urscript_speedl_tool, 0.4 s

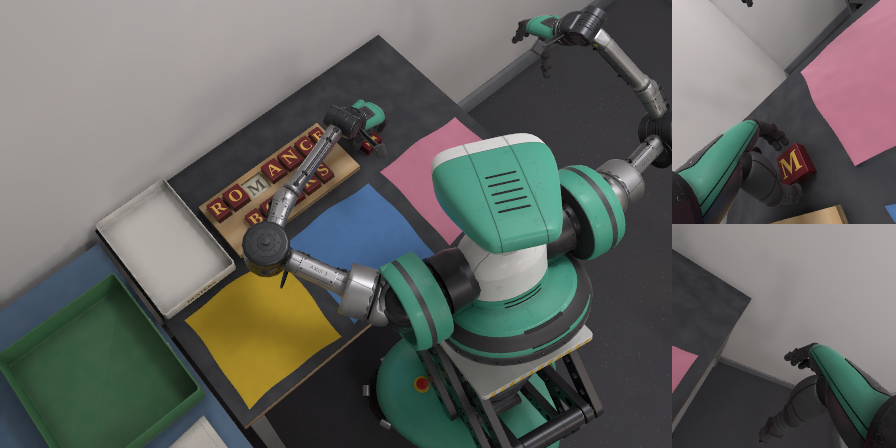R 406 1340 1078, 0 100 0, -47 0 88, 96, tips 15 -12 123, 21 106 124, 4 106 125, -13 107 122, -28 104 102. L 23 1483 958, -12 99 11, -67 0 -75, 59, tips 15 -10 124, 24 -84 126, 7 -83 125, -10 -40 66, -21 -39 60. Base. Camera 1520, -3 90 44, 100 4 0

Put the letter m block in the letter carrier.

speedl(in_tool([0.000, 0.000, 0.000, 0.00, 0.00, 0.00]), a=5) # right
rq_move(0) # right
set_thumb([0.000, 0.000, 0.000]) # right
set_index([0.000, 0.000, 0.000]) # right
set_middle([0.000, 0.000, 0.000]) # right
set_ring([0.000, 0.000, 0.000]) # right
set_little([0.000, 0.000, 0.000]) # right
speedl(in_tool([0.003, 0.001, 0.019, 0.00, 0.00, 0.00]), a=5) # left
rq_move(97) # left
set_thumb([0.000, 0.000, 0.000]) # left
set_index([0.000, 0.000, 0.000]) # left
set_middle([0.000, 0.000, 0.000]) # left
set_ring([0.000, 0.000, 0.000]) # left
set_little([0.000, 0.000, 0.000]) # left
set_base([0.000, 0.000, 0.000])
